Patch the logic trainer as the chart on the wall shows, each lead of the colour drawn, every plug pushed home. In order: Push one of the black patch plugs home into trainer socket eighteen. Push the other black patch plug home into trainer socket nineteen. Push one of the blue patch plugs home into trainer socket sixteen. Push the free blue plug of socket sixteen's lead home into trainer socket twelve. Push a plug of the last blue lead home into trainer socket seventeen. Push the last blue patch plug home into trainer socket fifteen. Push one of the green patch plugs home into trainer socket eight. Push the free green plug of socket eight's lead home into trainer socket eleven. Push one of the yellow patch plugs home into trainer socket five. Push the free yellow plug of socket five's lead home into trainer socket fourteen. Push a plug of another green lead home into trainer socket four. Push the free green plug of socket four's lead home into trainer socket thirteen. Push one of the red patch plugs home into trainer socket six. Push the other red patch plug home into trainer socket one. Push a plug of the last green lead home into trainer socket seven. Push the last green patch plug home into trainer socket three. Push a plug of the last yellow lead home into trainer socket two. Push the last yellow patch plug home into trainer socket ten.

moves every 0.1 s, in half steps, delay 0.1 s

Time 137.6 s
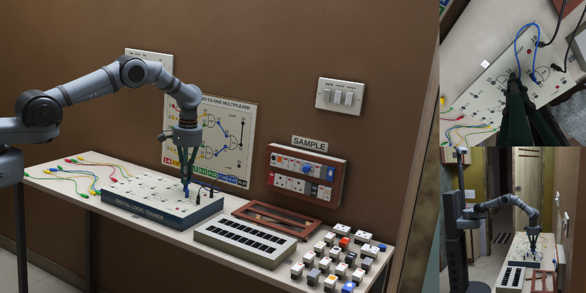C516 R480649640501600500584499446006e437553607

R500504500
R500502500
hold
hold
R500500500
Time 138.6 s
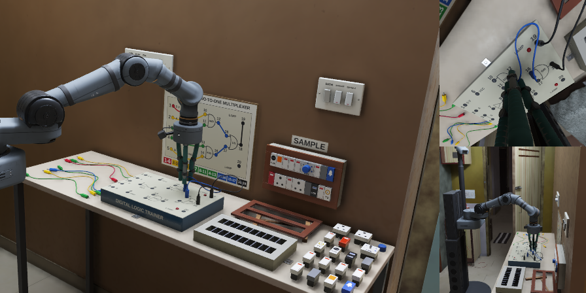C516 R479644640500600500584500446025e435549607

R496438502498498499500
R494424501496496499500
R476426502492488497500
R452440507488478493500
R434468511484470491500
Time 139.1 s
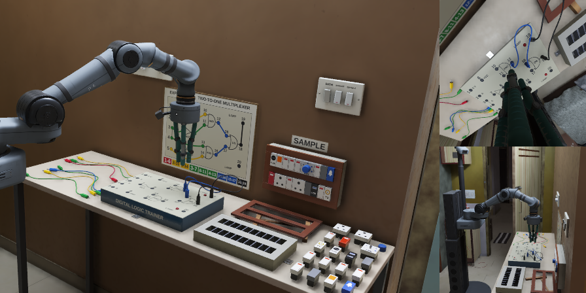C516 R474626641504600495589495454025e428538608

R428494513483468490500e444464521
R425510514482470491500
R426514512482470491500
R425516514483468490500
R421518516483468490500
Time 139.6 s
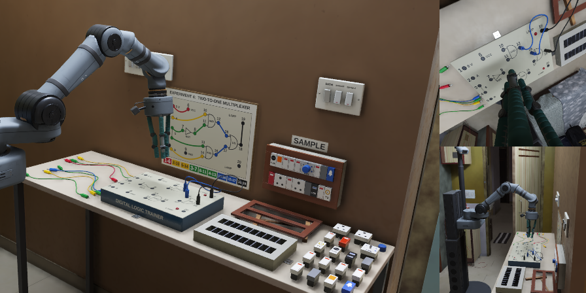C516 R454627645517597483597480484025e412530614

R419520515483470490500
R422524514483470490500
R421526516482470491500
R418530516482470491500
R416532515483470490500
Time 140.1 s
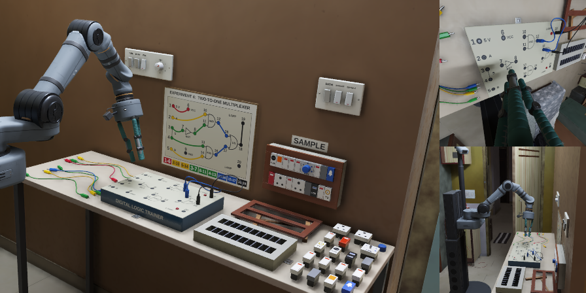C516 R435633649531592475595471513025e398529622

R414534515483468490500
R412538517483468490500
R412542517484470491500
R415546517484470491500
R419548515484470491500
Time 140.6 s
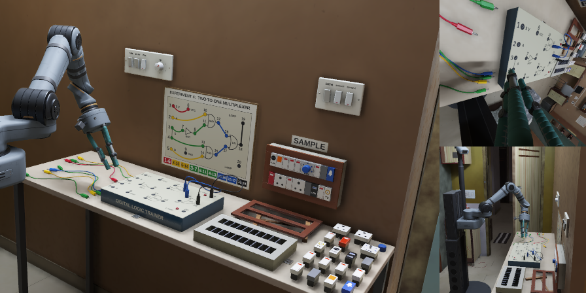C516 R411643654548583473583467545025e378535635

R432548514486474492500e429552535
R449546512488480493500
R469534504491486496500
R480522503496490499500
R492510501
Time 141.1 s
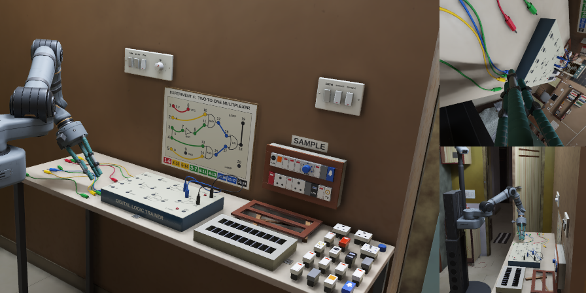C516 R397655657560576474569468565025e359549645

R497502500
hold
hold
R502500497496502502500
R506502492494504505500
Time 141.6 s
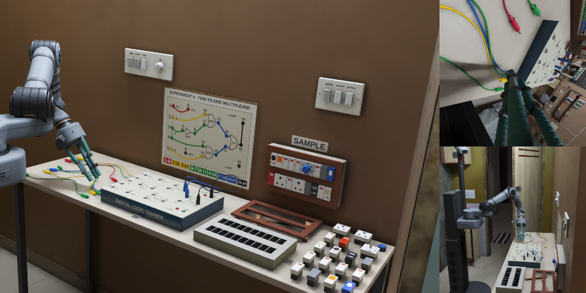C516 R396655657559577474569469565025e359549646

R510504487490506510500
R514504481486510512500
R519504474481512516500
R521504468476514519500
R520504470477514520500
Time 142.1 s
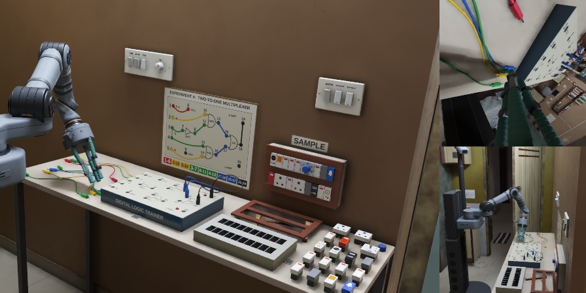C516 R400656650545578456578489561025e369551649

R516506475480512517500
R513506480485510514500
R508510486488506509500
R506514492495502504500
R504518498
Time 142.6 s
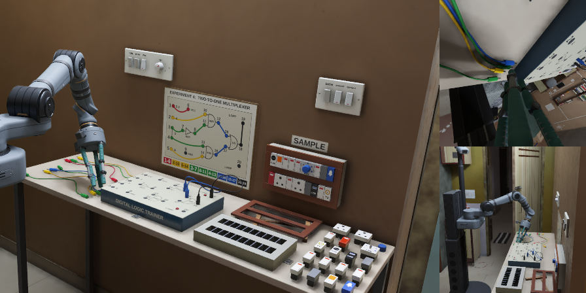C516 R404659646532576443583506555025e376557651

R503516502
R504512505500500500500
R507508510
R511504516
R511500518
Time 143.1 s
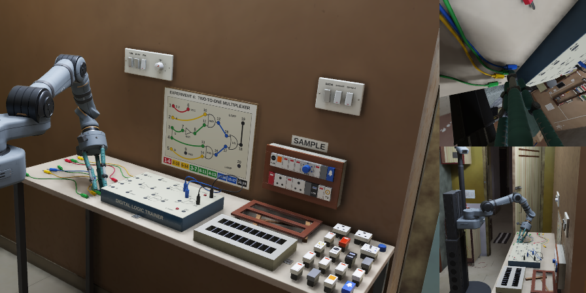C516 R405662647532576443583506555025e377560652

R510500517
R510500517
R510500517
R511498516
R508494513
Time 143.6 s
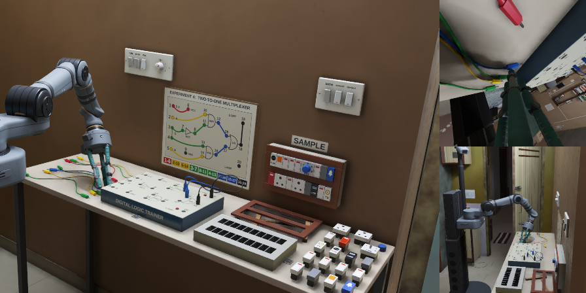C516 R408661652532576443583506555025e378563653

R501482508502500497500
R494472505505500494500
R482478507510500490500
R472490514518498483500
R464494518521498478500
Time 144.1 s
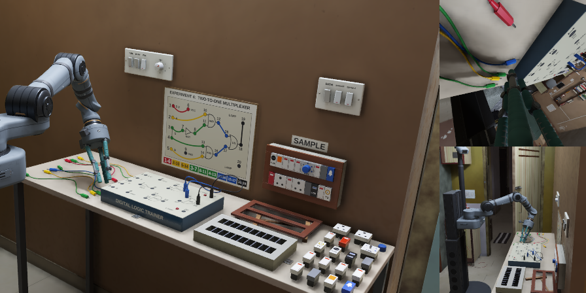C516 R405657655539577450583494555025e374557652

R458494519524498475500
R464494515521500478500
R470494513518500483500
R482496511512500487500
R488498506507500490500
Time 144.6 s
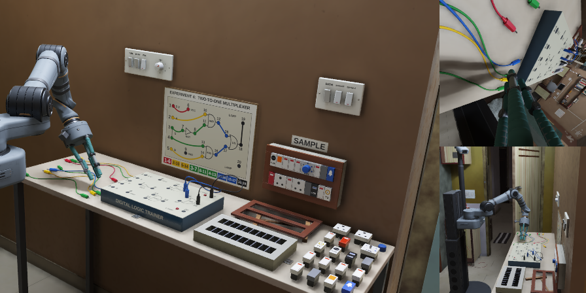C516 R396655659554576464579469553025e361552650

R494500501502500497500
hold
hold
hold
hold
R503502500500498500500
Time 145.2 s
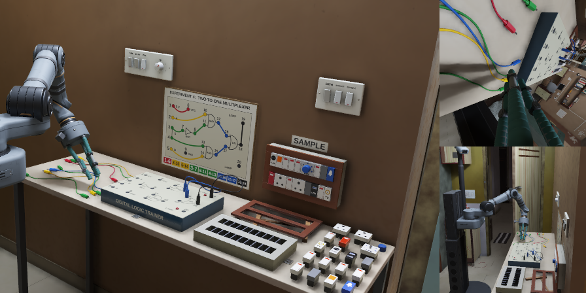C516 R396655659555576465578467553025e360552650

R508504499500494500500
R517506498500486500500
R524508498500480500500
R531510496500474500500
R536512495500470500500
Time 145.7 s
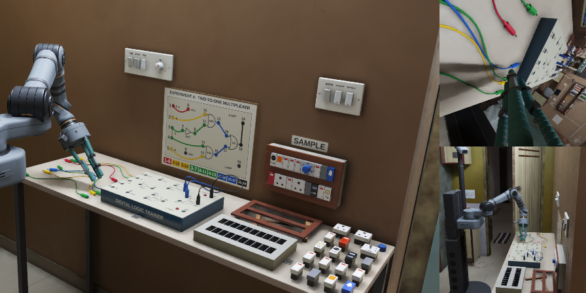C516 R399656659558576470573468560025e361552648

R536512495500470500500
R532512497500472500500
R525512496500476500500
R520514497500484500500
R511518498500490500500
